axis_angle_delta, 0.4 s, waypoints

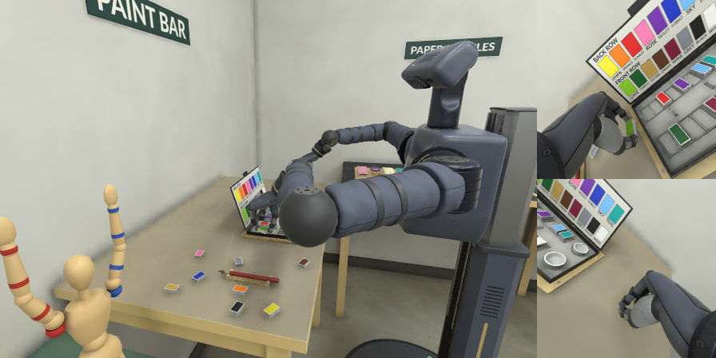R 495 -312 67, 5 1 -100, 97 25 5, 0, tips 14 37 123, 19 48 125, 6 44 68, -10 41 61, -21 40 55. L 512 133 49, 6 -2 -100, -100 3 -6, 16, tips 15 -23 125, 15 -65 126, 7 -44 65, -10 -42 58, -21 -41 52. Camera 226 866 433, 33 -90 -28, -94 -34 -1

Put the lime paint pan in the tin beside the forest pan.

right position: 0.0 0.0 0.0; thumb: 0.1 0.3 -0.1; index: -0.1 0.2 0.0; middle: 0.0 0.0 0.0; ring: 0.0 0.0 0.0; little: 0.0 0.0 0.0
left position: -4.3 -4.0 -0.7; rotation: 0.03 0.01 1.00 24.0; gripper: 0.2; thumb: 0.0 -0.9 -0.2; index: 0.1 0.9 -0.2; middle: 0.0 0.0 0.0; ring: 0.0 0.1 0.1; little: 0.0 0.0 0.0
